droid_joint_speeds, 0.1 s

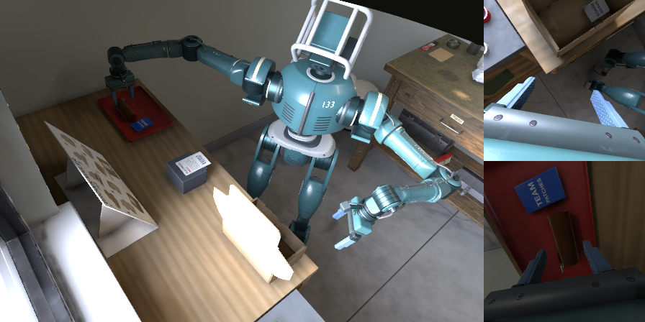R joints 88 107 -93 58 93 -86 -109, 153 -772 945, -1 0 -100, 86 -50 -1, 65. L joints 73 60 -62 108 96 -86 -29, 453 227 1012, 9 -35 -93, -97 -26 0, 100. Torso joints 398. Base. Camera 1155 64 1957, -65 -17 -74, -37 92 11

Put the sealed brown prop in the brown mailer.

[0.40, 0.69, -0.71, 0.74, 0.41, 1.37, -0.10, 0.41, 0.01, 0.02, 0.01, 0.03, 0.00, 0.00, 0.02, 0.09, -0.001, 0.000, 0.000, 0.00]
